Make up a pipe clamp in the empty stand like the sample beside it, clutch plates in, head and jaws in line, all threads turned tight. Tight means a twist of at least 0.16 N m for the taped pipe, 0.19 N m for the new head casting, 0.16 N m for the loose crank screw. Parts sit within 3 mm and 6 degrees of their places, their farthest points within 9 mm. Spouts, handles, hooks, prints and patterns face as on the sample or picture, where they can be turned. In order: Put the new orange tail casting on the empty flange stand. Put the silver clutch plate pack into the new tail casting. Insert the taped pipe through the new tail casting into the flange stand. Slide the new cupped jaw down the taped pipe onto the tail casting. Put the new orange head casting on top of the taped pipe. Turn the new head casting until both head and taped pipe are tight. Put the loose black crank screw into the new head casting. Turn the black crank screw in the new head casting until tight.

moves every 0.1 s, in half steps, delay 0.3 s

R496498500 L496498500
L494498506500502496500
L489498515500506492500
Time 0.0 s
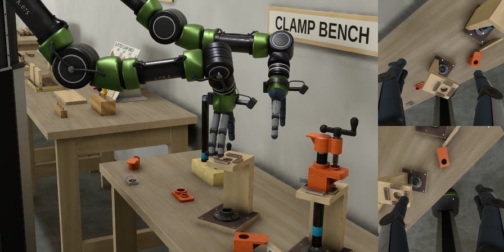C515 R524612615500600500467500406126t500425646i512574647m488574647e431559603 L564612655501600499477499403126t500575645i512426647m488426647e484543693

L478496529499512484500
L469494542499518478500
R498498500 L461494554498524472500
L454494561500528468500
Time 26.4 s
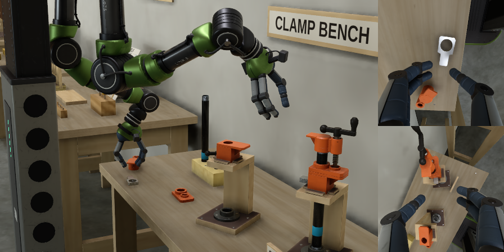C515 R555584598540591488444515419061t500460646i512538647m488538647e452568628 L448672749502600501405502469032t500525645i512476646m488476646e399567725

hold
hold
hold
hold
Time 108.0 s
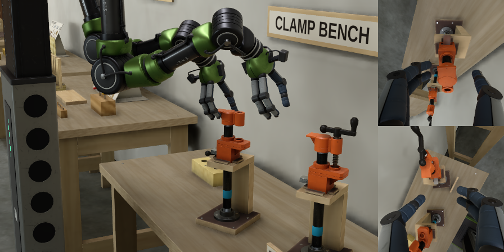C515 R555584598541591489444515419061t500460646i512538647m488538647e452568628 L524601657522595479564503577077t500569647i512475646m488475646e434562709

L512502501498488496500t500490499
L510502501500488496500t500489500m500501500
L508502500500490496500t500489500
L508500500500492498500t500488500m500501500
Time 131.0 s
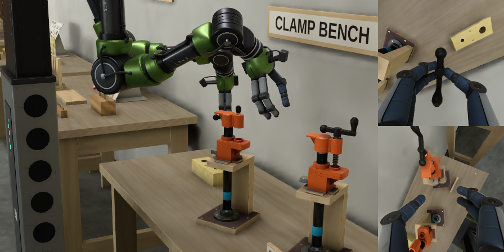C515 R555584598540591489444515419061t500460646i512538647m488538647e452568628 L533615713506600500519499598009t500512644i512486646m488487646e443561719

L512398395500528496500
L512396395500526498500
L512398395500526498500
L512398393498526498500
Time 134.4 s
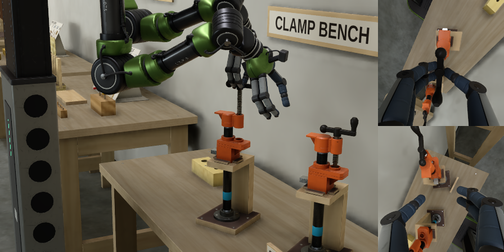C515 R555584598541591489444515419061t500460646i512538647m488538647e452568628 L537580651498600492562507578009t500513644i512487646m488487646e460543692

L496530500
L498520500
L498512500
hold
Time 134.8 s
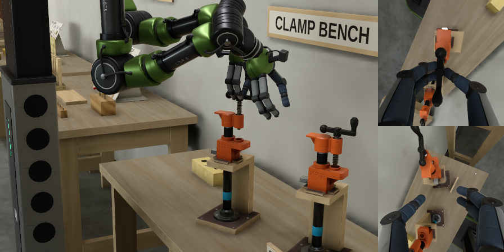C515 R555584598540591489444515419061t500460646i512538647m488538647e452568628 L537588651498600492562507578009t500513644i512487646m488487646e458545692

hold
Lt500474486i500527485m500526487
hold
hold
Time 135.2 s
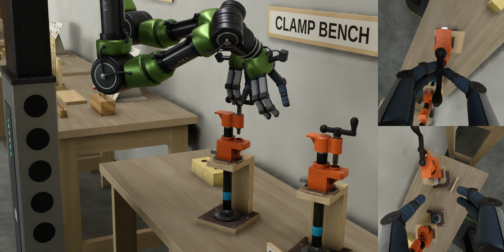C515 R555584598541591489444515419061t500460646i512538647m488538647e452568628 L537591651498600492562507578009t500513644i512487646m488487646e458545692

Lt500486494i500513494m500513494
Lt500499500i500500501m500501500
Lt500501500i500499500m500499500
Lt500503500i500498500m500498500
Lt500503500i500497500m500497500
L496500502t500508500i500492500m500492500
Lt500517501i500485500m500486500
Lt500521501i500478500m500479500
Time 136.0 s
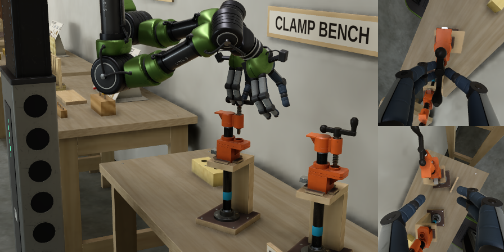C515 R555584598541591489444515419061t500460646i512538647m488538647e452568628 L537591651498600492562507578013t500515645i512484647m488485647e458545692

L496498502t500526501i500481501m500473500
Lt500526500i500473500m500475501
Lt500529499i500475499m500475499
L496496500500504500500t500526500i500468499m500471499
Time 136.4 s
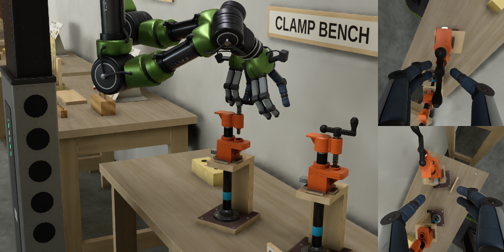C515 R555584598541591489444515419061t500460646i512538647m488538647e452568628 L537591651497600492562508578048t500533646i512467647m488469647e458545692

L492488500500516500500i500478499
L488480497500530502500
L482474497500542502500t500506499i500496499m500495499
L480472499502548502500
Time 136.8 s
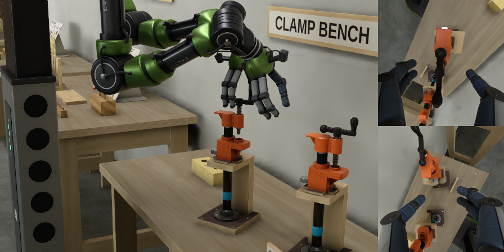C515 R555584598540591489444515419061t500460646i512538647m488538647e452568628 L537591651497600493563508578116t500567646i512434648m488435648e458545693

L480474501502550502500
L480474501500550502500
L480478503500550504500
L480480505500550504500
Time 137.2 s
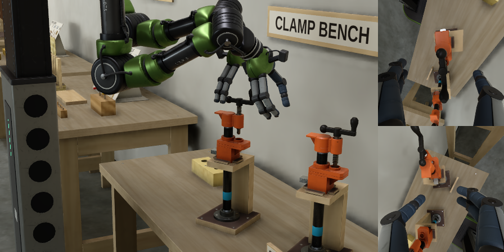C515 R555584598541591489444515419061t500460646i512538647m488538647e452568628 L535587651495600494578508562126t500575645i512426647m488426646e456547694

L482482507500550502500
L482484507500550502500
L481486509500550502500
L483488511500550502500
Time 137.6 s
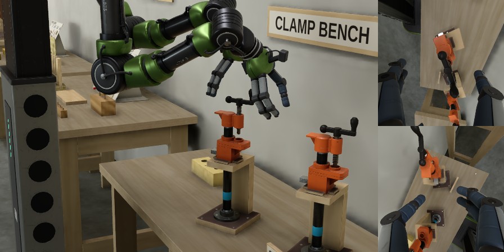C515 R555584598540591489444515419061t500460646i512538647m488538647e452568628 L532584651492600496590509542126t500576645i512426647m488426646e454549696

L483490513500550502500
L485494509500548502500
L487494487500534502500
L482498463
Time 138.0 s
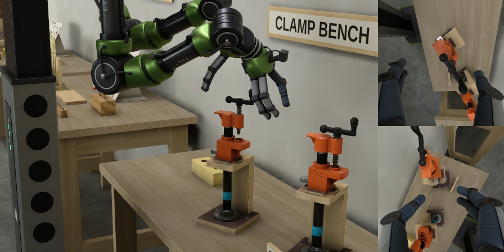C515 R555584598541591489444515419061t500460646i512538647m488538647e452568628 L530582652490599498598511516126t500576645i512426646m488426646e452552698

L460498436
L432500428
L403500454
L388500497
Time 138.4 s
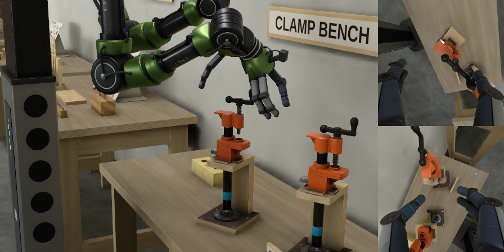C515 R555584598540591489444515419061t500460646i512538647m488538647e452568628 L528581651488599501599512495126t500576645i512426646m488426646e451552699

L401502552t500499501
L430502592t500498501
L483502613
L536502606t500497501
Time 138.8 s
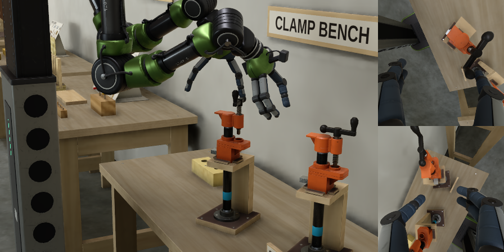C515 R555584598540591489444515419061t500460646i512538647m488538647e452568628 L516582643488599501599512495126t500577645i512426646m488426646e444555697

L582502571
L607500526
L604500470
L578500426
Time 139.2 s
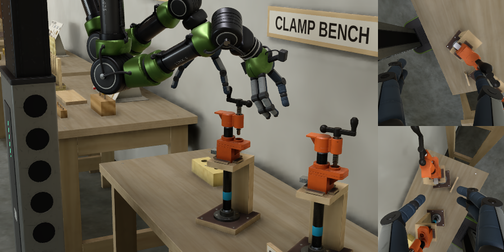C515 R555584598541591489444515419061t500460646i512538647m488538647e452568628 L510582657488599500599512494126t500575645i512426646m488426646e437561706

L530500398
L478498391t500502499
L427498416t500503499
L395498454
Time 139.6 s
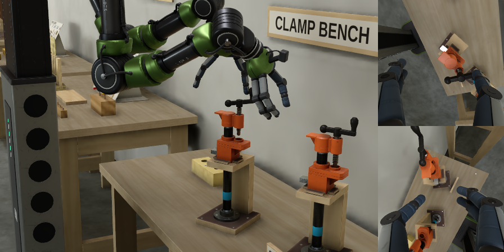C515 R556584598540591489444515419061t500460646i512538647m488538647e452568628 L526583657487599501599513495126t500572646i512426646m488426646e448555703

L387500511t500502500
L400502560
L444502599t500499501
L491502614t500497501
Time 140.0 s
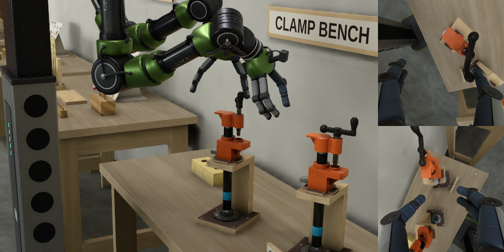C515 R555584598540591489444515419061t500460646i512538647m488538647e452568628 L520582643488599501599512495126t500576645i512426646m488426646e447553696

L548502599
L586502567t500497501
L607500512
L602500464
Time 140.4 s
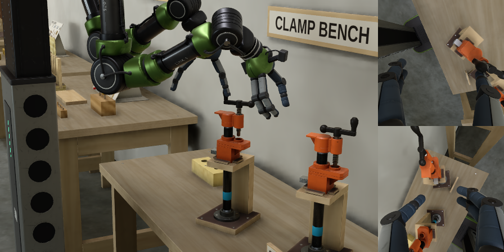C515 R555584598541591489444515419061t500460646i512538647m488538647e452568628 L509583656488599500599512494126t500576645i512426646m488426646e437561707

L569500418t500501499
L522500393
L466498396
L421498419t500503499
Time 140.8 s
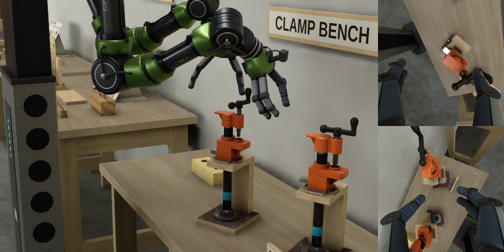C515 R555584598540591489444515419061t500460646i512538647m488538647e452568628 L523583660487599501599513494126t500573647i512426646m488426646e445557705

L390500467t500502499
L385500517
L410502571
L442502597
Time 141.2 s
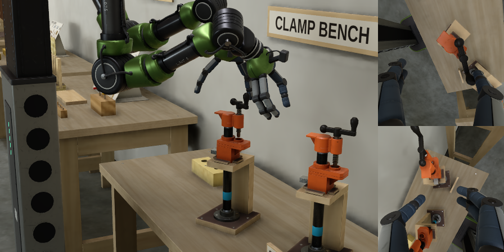C515 R556584598540591489444515419061t500460646i512538647m488538647e452568628 L524584644488599501599512495126t500575645i512426646m488426646e448553697

L471502582t500498501
L487500549
Lt500498501
hold
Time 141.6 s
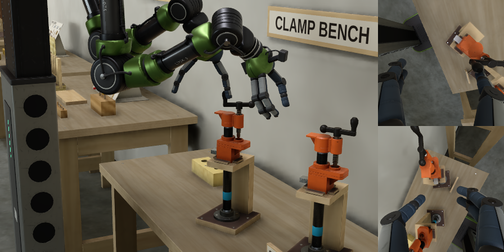C515 R555584598541591489444515419061t500460646i512538647m488538647e452568628 L508584652489599501599511495126t500577644i512426646m488426646e436561706

L498498502t500499501
hold
Lt500501500
hold
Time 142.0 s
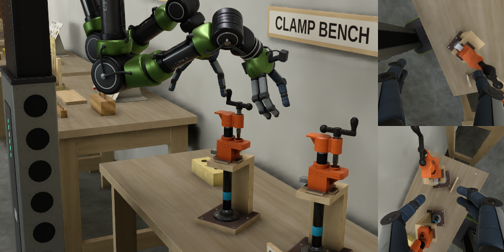C515 R555584598540591489444515419061t500460646i512538647m488538647e452568628 L507584656488599501599512494126t500575645i512426646m488426646e435561707

hold
L498498504
hold
hold
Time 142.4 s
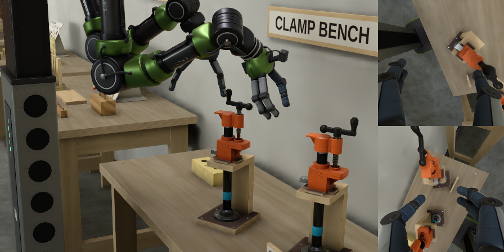C515 R555584598541591489444515419061t500460646i512538647m488538647e452568628 L507584656488599501599512494126t500575646i512426646m488426646e435561707

hold
L530500528
L563500548
L598500540t500501499
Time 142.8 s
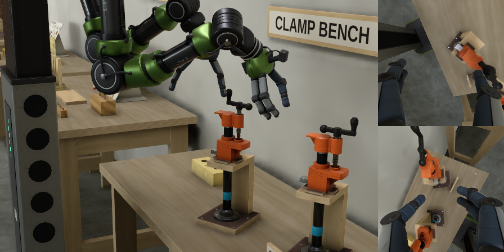C515 R555584598540591489444515419061t500460646i512538647m488538647e452568628 L507584656488599501599512494126t500575646i512426646m488426646e435561707

L612502507
L599500456
L567500414
L512498393t500502499
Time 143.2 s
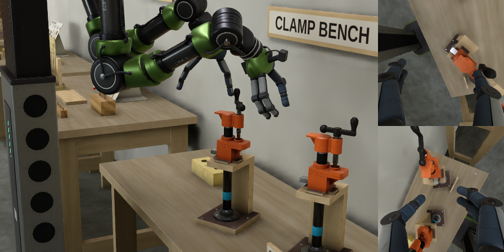C515 R555584598541591489444515419061t500460646i512538647m488538647e452568628 L517584662488599501599512494126t500574646i512426646m488426646e442559706

L460498393t500502499
L414500427t500502499
L388500469
L390502528
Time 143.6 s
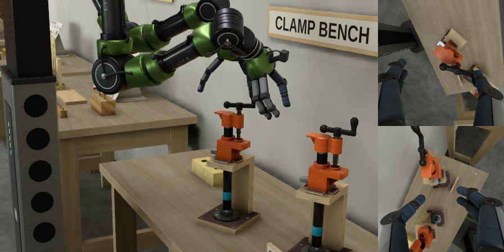C515 R556584598540591489444515419061t500460646i512538647m488538647e452568628 L528585652487599501599513495126t500575645i512426646m488426646e450553700

L412500573t500499501
L460502606t500498501
L509502613t500497502
L561502590t500496501
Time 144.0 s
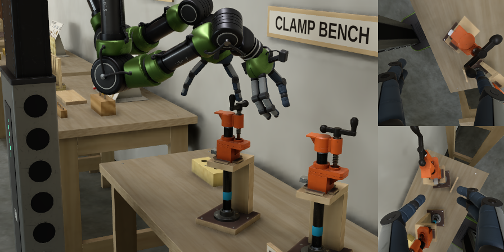C515 R555584598541591489444515419061t500460646i512538647m488538647e452568628 L514585643489599501599512495126t500578644i512426646m488426646e442556699

L595500554t500497501
L606500498t500498501
L597500448
L556500407t500502500
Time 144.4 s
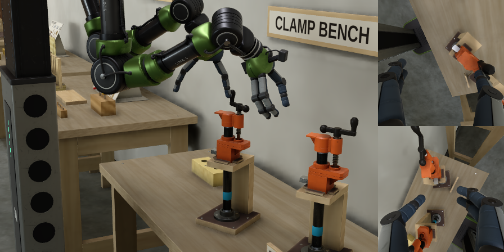C515 R555584598541591489444515419061t500460646i512538647m488538647e452568628 L514585660488599500599512494126t500574646i512426646m488426646e439560708

L507500388
L450498401t500503499
L408498430
L387500485t500502499
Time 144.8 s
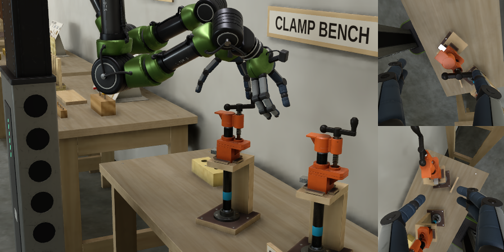C515 R556584598540591489444515419061t500460646i512538647m488538647e452568628 L527586655487599501599513495126t500572647i512426646m488426646e448555702

L388502535
L421502583
L465502610t500498500
L524502608
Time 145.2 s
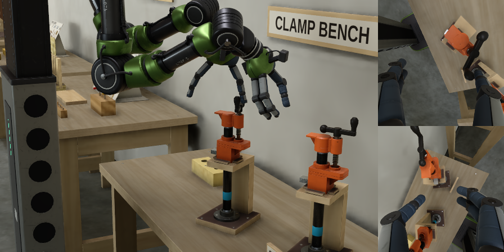C515 R555584598541591489444515419061t500460646i512538647m488538647e452568628 L515586643488599501599512495126t500577645i512426646m488426646e441557699

L569502586t500497500
L596500538t500498500
L603500490
L581498453t500501500
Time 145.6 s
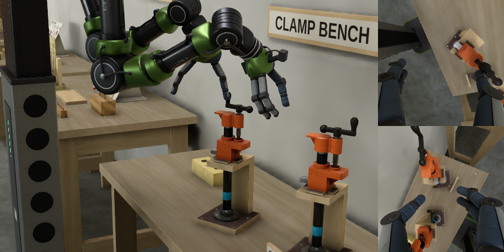C515 R555584598541591489444515419061t500460646i512538647m488538647e452568628 L511586658488599500599512494126t500575645i512426646m488426646e437561708

L550498437t500502500
L522498439t500503500
L503498450
L494498464t500503499
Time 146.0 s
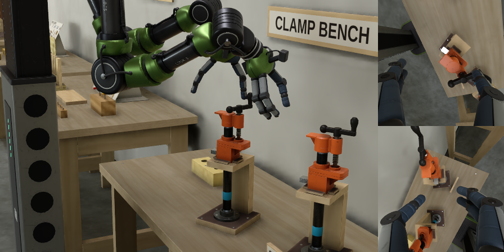C515 R555584598540591489444515419061t500460646i512538647m488538647e452568628 L525587659487599501599513494126t500572646i512426646m488426646e446557704

L490498469t500504498
L490498471t500504498
L490498473t500504498
Lt500505498
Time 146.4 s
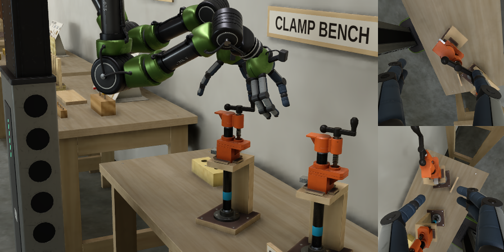C515 R555584599541591489444515419061t500460646i512538647m488538647e452568628 L527587651488599501599512496126t500573647i512426646m488426646e449553699

hold
hold
hold
hold
